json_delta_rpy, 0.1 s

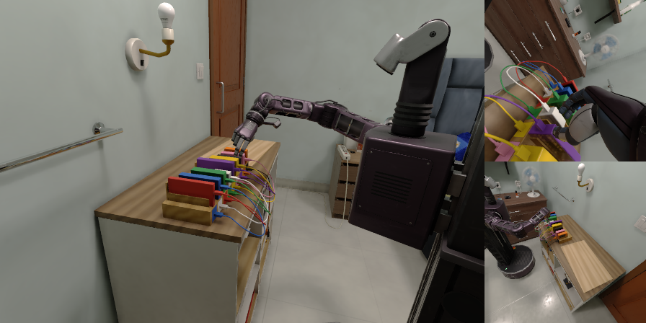R 522 -12 937, 33 18 -93, -38 92 4, 22, tips 13 22 104, 20 57 105, 5 57 105, -8 34 50, -18 34 46. Base. Camera -15 631 1214, 59 -73 -34, -77 -64 3

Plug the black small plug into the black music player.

{"arm": {"position": {"x": -8.3, "y": -1.9, "z": 0.3}, "rotation": {"roll": 0.2, "pitch": -0.6, "yaw": 1.8}, "grip": 0.27}}
